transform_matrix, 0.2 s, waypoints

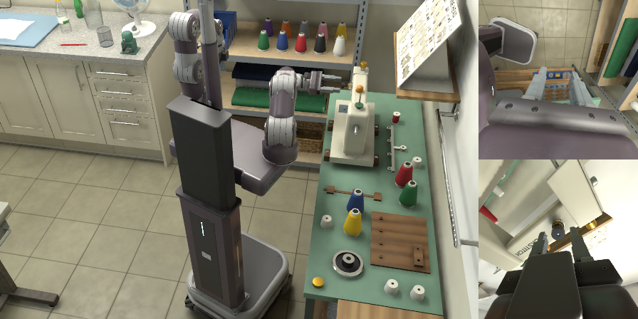R 600 -163 232, 37 -93 0, 82 33 46, 45. L 299 251 327, 13 3 -99, 97 22 14, 44. Base. Camera -1084 -850 1418, 60 44 -67, 56 -82 -4
right matrix: 0.430 0.822 0.373 0.600 0.169 0.332 -0.928 -0.163 -0.887 0.462 0.004 0.232; gripper: 0.045
left matrix: -0.221 0.966 0.134 0.299 0.975 0.218 0.033 0.251 0.002 0.138 -0.990 0.327; gripper: 0.044
base: 0.000 0.000 0.000

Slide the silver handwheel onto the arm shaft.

right matrix: 0.406 0.834 0.374 0.581 0.158 0.339 -0.927 -0.145 -0.900 0.436 0.006 0.242; gripper: 0.053
left matrix: -0.221 0.966 0.134 0.298 0.975 0.218 0.034 0.251 0.003 0.138 -0.990 0.327
